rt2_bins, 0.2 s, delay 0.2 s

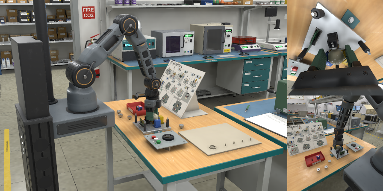R 444 1 60, 0 0 -100, 77 63 0, 54. Base. Camera -352 -1328 666, 47 83 -30, 87 -49 0

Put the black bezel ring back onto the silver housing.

0 127 123 148 128 128 133 107 128 128 128
